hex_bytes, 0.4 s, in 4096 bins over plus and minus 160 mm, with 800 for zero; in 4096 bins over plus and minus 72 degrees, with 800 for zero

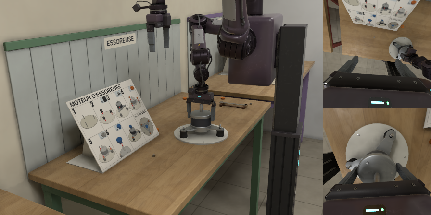R 167 532 1492, 0 100 0, -86 0 51, 110. L -13 168 1281, 0 100 0, 44 0 90, 110. Base. Camera 619, -1 31 95, 100 3 0

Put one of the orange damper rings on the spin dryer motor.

7FF8037CB800800800000800800800800800800000800800800
